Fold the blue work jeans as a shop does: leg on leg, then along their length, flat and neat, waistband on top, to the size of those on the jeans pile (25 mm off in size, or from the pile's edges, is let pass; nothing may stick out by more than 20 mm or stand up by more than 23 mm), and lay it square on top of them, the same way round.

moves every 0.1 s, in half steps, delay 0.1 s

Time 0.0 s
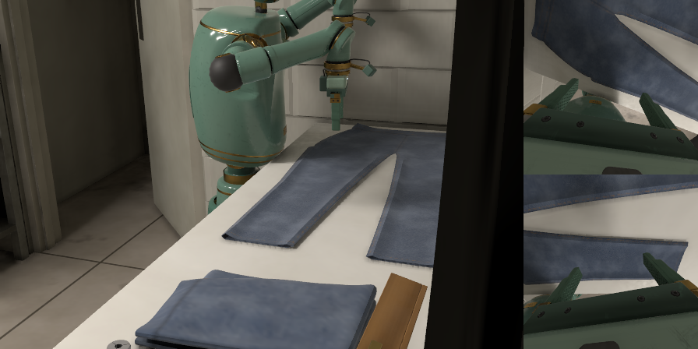C519 R544620686500600501481501402110e476581669 L561606786500600500482500402110e574545857

hold
B500500494
B500500479
B500500461
B500500448
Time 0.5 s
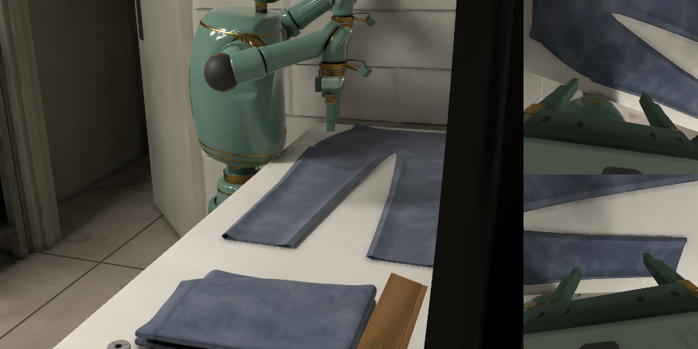C519 R539620683500600500477500403110e472581670 L560606783500600500478500402110e576545855

B500500444
B500500450
B500500464
R500498503 B500499483
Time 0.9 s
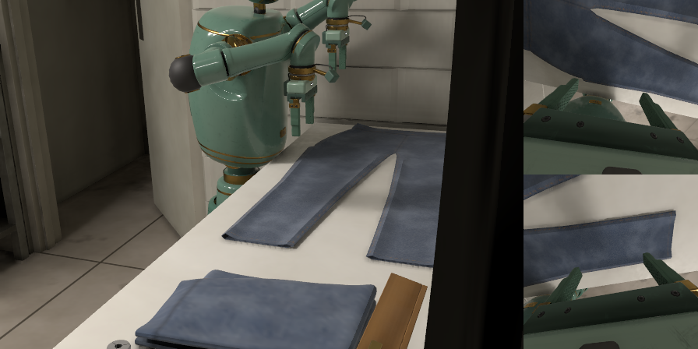C519 R520620675501600500463501407110e451581672 L555606771500600500464500407110e581545839

B501494496
B503485500
B505475500
L497498495 B507465501
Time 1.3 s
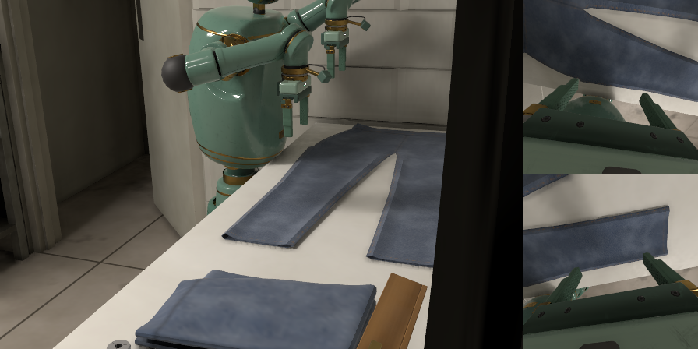C519 R517620671500600500461500408110e446581670 L554606766500600500462500408110e581545833

R498502496 B509457501
B511451500
B511448500
B511448500
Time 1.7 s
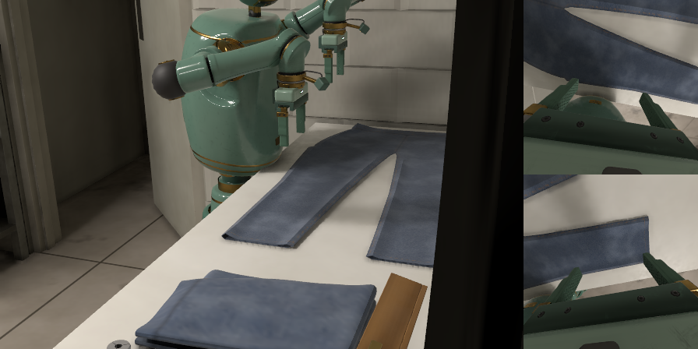C519 R513620649500600500461501408110e442581647 L550606744500600500462500407110e577545811

B511448500
L499500502 B510452500
B508459500
B507468500
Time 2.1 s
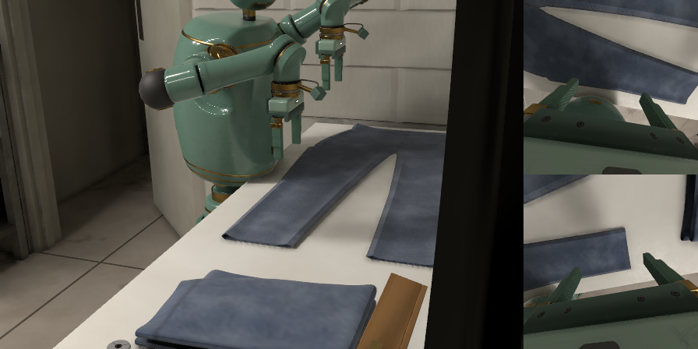C519 R509621630500600501461501408110e439581631 L546606725500600501462500407110e574545795

B505478500
B503488500
hold
hold
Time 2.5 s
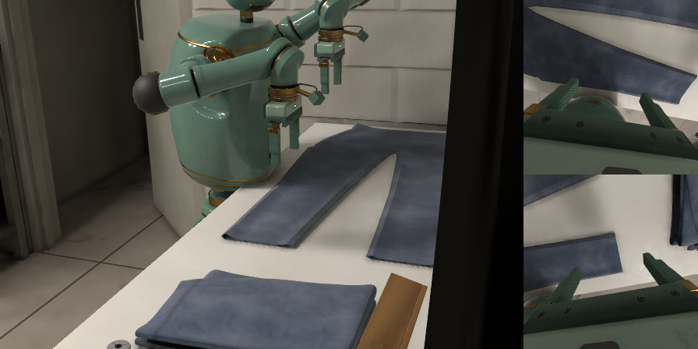C519 R508621622500600501461501408110e437581621 L544606717500600501462500407110e572545785

hold
hold
hold
E512499
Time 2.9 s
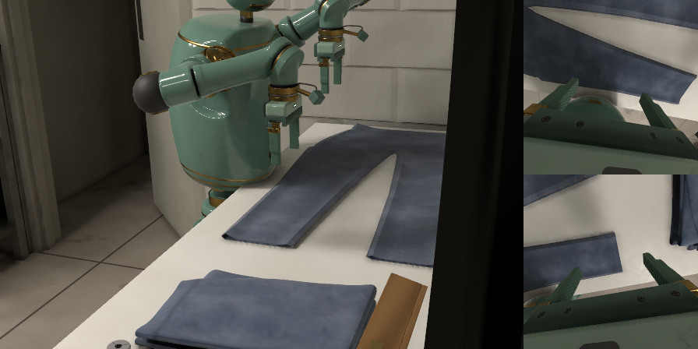C519 R508620622500600500461501408110e437581621 L545606717500600500462500407110e572545784

E539498
E571497
E594496
E597495
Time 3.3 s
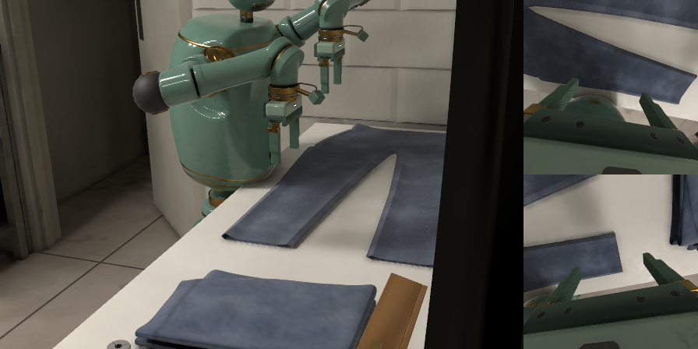C519 R508620623500600500461501408110e437581621 L545606718500600500462500407110e572545785

E577496
hold
hold
hold
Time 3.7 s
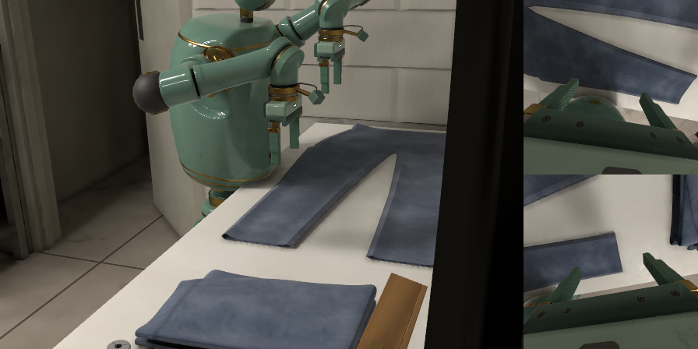C519 R508620623500600500461501408110e437581621 L545606718500600500462500407110e572545785

hold
hold
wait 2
R506500498 L508500508
R513502495499500498500 L517500515499500498497
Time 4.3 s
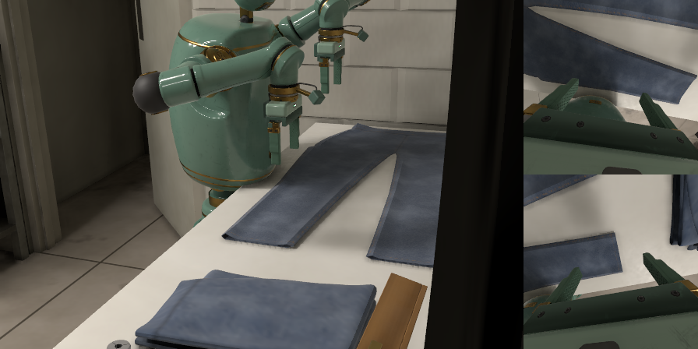C519 R508620623500600500461501408110e437581621 L545606718500600500462500407110e572545785

R525504492498500496500 L535502527498500496500
R536506487498500494495 L551504539498500494497
R547508483498500494500 L567508550498500494500
R552512478497500493494 L575510555497500493497
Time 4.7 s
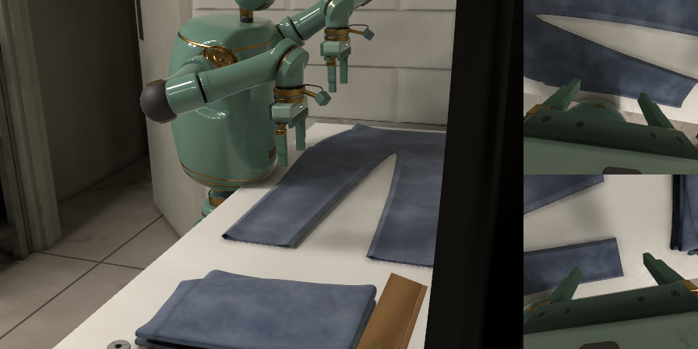C519 R512621621503600500462501408108e442587619 L551606723502600499462500407104e575546792

R553514478495500493500 L576512557497500493500
R552514478495500493500 L575512560499500492497
R552514480494500492500 L577514559499500492500
R552516478496500491495 L577516559497500493496e512538569
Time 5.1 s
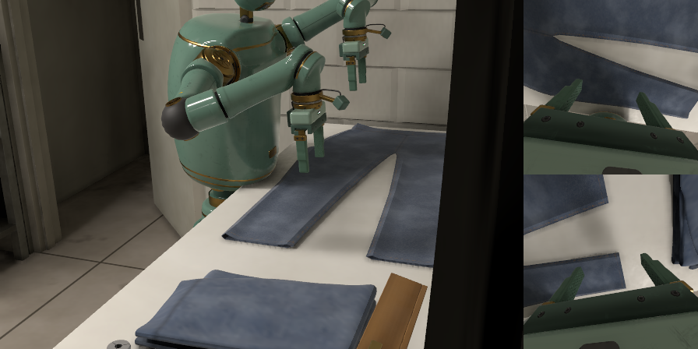C519 R524624616507600498462501408102e453597618 L567609735507600497462500408098e579551808

R552516478497500493500 L575518560497498493500e508540570
R552518478495500493500 L573520560499498492497e504542568
R550520479494500492500 L573520560499500492500e500542567
R548518480496500491495 L572522559497500493497e496540562
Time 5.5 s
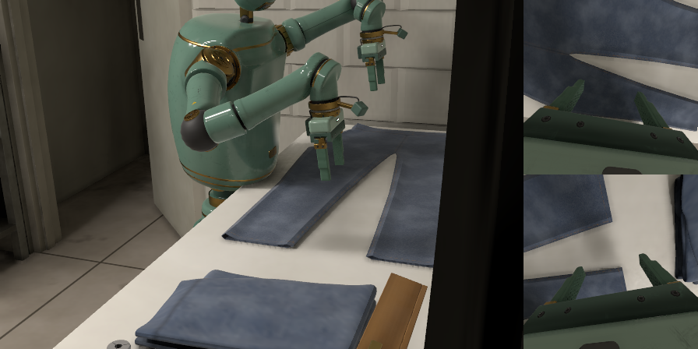C519 R536628611513599495462500408097e465606619 L585614749512599495462500407091e581562826

R548520480496500491500e546540516 L572522559496500491500
R550520479494500492500e547540519 L572524559498500490497
R548522480494500492500e545538520 L572524559499500492500
R546524481496500491494e543536521 L573526560497498493496
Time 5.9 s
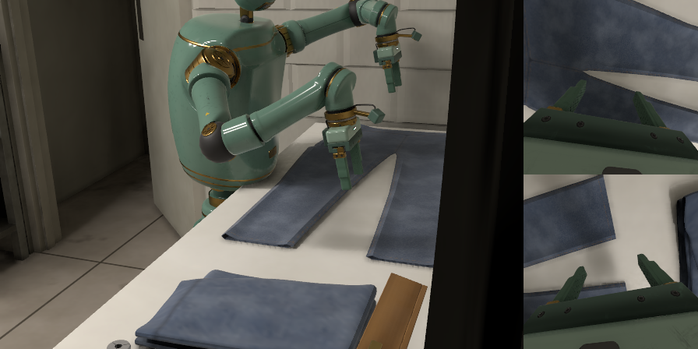C519 R545631607519598493462501408092e472612622 L599618760517598492462500408085e579568836

R544524481496500491500e542534523 L571526561496498491500
R544524481494498492497e541532524 L569526560496500491497
R544526481494500492500e541528524 L568530558496500491500
R542528482494500492497e535524522 L568532558499500492496
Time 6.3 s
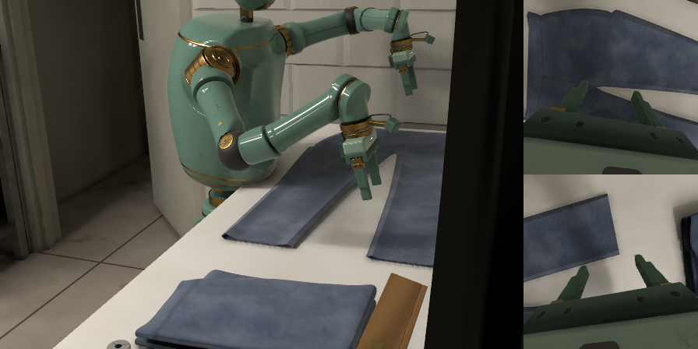C519 R555636602525596491462501407083e482619626 L614624773523597490462499408078e576576846

R542528480496500491500e533520521 L569534560499500492500
R540528481496500491496e530516520 L566536559496498491497
R540528481494500492500 L565540557496498491500
R541530483494500492497 L564540555496500491496
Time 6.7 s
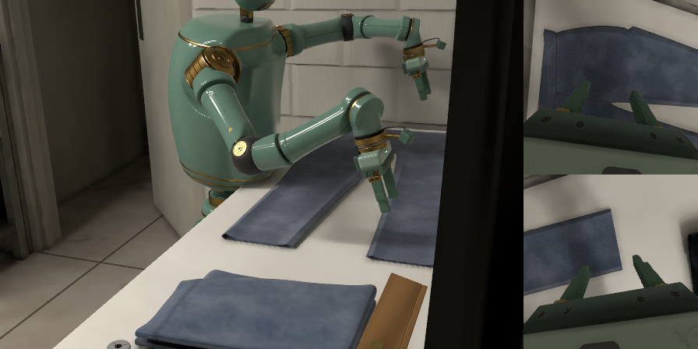C519 R566643598531595488462501407076e490623632 L630633787529595488462500407071e572583853

R540532481494500492500 L563544556496500491500
R538532482496500491497 L562546554496500491497
R536534483496500491500 L562548554497500493500
R535534485494500492496 L562548554497500493497
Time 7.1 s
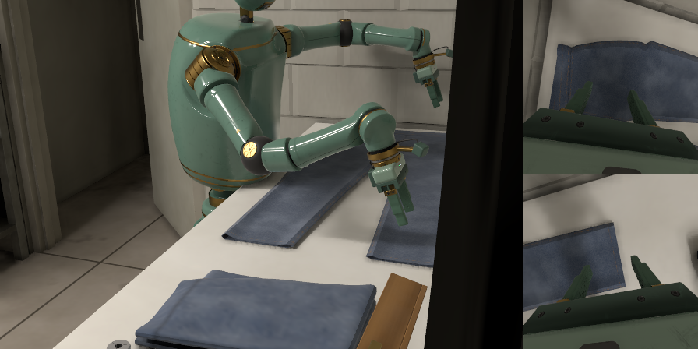C519 R574650594536592486462501407070e495624635 L644643799534593486462500408064e571588855

R535534485494500492500 L559548553496498491500
R534536483496500491497 L557550554496498491496
R532536484495500489500 L556552550496500491500
R531538485496500491500 L555554548496500491500
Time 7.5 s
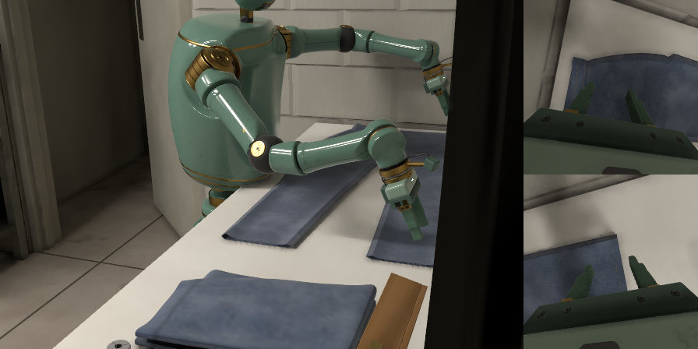C519 R581657591540590484462501407063e498624636 L655652809538591485462500407057e571592854

R527534487494500492500 L549550544497500493500
R523528488495500493497 L542544539495500493497
R516520491498500494500 L531532526
R510512494498500496500 L520518516498498496500
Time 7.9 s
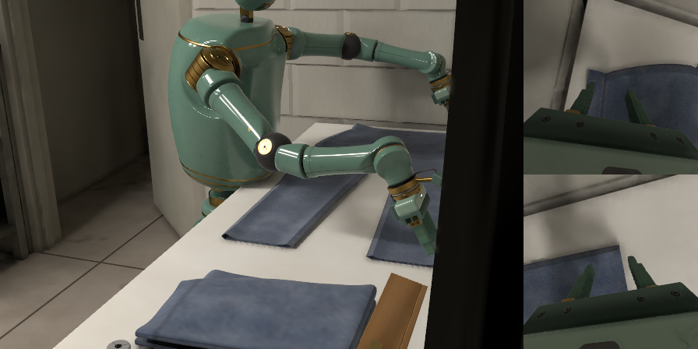C519 R587664589545588482463500407060e502623639 L665663820542589483462500408054e574598849

L508506503
hold
hold
hold
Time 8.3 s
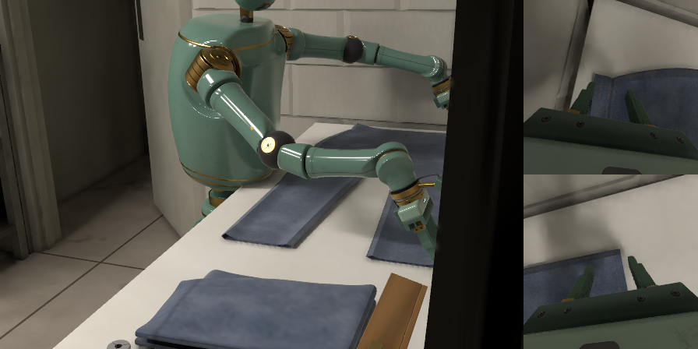C519 R589666588546587482463500407060e504623639 L667666822543588482462500407054e575600847

hold
L500498500
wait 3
R499500498 L501504497
R500500496 L501510493
R502502495 L502516490
